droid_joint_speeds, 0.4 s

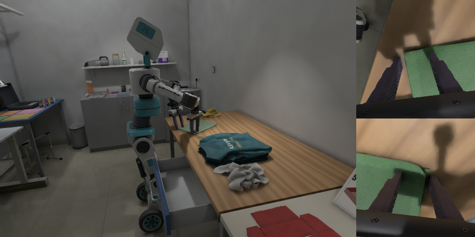R joints 66 51 -91 117 -110 69 126, 376 -157 818, 3 18 -98, -85 -51 -11, 52. L joints 72 10 -105 118 55 -83 54, 293 -20 818, 17 -6 -98, 85 52 11, 53. Torso joints 396. Base. Camera -79 -1556 1381, 22 93 -29, 97 -24 -5

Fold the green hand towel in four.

[-0.01, -0.01, 0.00, 0.00, -0.06, -0.03, 0.02, 0.75, 0.01, 0.00, -0.01, -0.02, -0.02, -0.01, -0.02, 0.73, 0.000, 0.000, 0.000, 0.000]
